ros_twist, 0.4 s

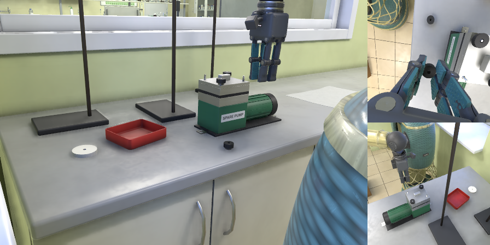R 578 -327 182, 1 0 -100, 99 -15 1, 21. Camera 33 302 320, 77 -54 -32, -57 -82 2

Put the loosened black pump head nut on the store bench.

twist: {linear: {x: -0.020, y: 0.004, z: -0.145}, angular: {x: 0.02, y: 0.01, z: -1.94}}
gripper: {position: 0.000}
